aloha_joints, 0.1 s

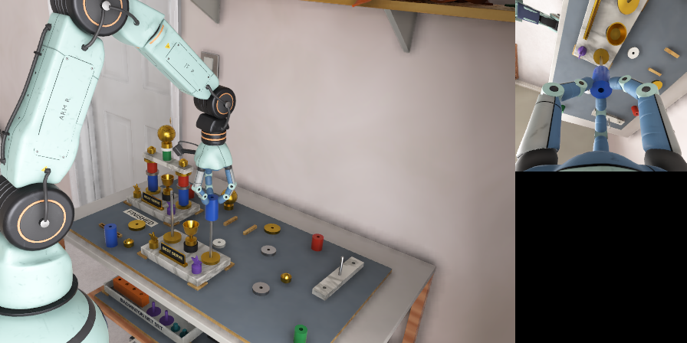R joints 8 10 116 1 47 -5, 397 -57 229, 0 0 -100, 100 -7 0, 27, tips 0 -21 146, 18 11 146, -19 11 146. Torso joints 278. Base. Camera -351 -727 754, 74 53 -41, 60 -80 6
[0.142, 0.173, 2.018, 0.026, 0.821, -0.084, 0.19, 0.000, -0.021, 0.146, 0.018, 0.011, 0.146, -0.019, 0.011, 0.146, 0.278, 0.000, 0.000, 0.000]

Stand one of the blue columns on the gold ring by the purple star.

[0.140, 0.228, 2.050, 0.028, 0.733, -0.086, 0.09, 0.000, -0.009, 0.141, 0.004, 0.001, 0.139, -0.005, 0.003, 0.138, 0.278, 0.000, 0.000, 0.000]
